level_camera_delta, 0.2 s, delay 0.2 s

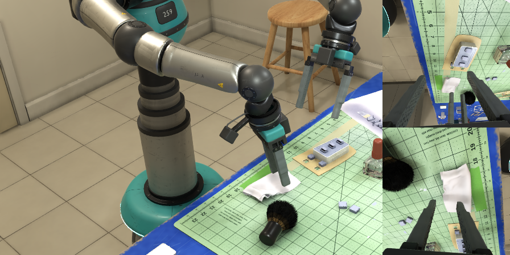R 105 759 1001, 18 98 6, -33 0 94, 39. L 213 713 1172, -33 86 -39, 76 0 -65, 80. Camera 1571, -6 53 85, 99 10 0

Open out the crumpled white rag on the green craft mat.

R492527494501496498480 L500500500
